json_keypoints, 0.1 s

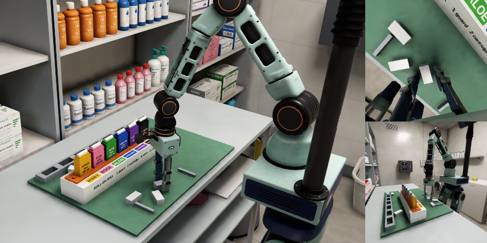R 391 118 37, 1 0 -100, 87 -50 1, 41. Base. Camera -249 1133 847, 44 -78 -44, -85 -52 6
{"arm": {"points": [390.6, 118.4, 156.5, 364.8, 133.5, 36.4, 417.7, 103.2, 36.7]}, "base": [0.0, 0.0, 0.000]}

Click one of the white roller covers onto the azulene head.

{"arm": {"points": [390.4, 118.5, 156.6, 382.1, 123.7, 36.5, 400.3, 113.2, 36.6]}}
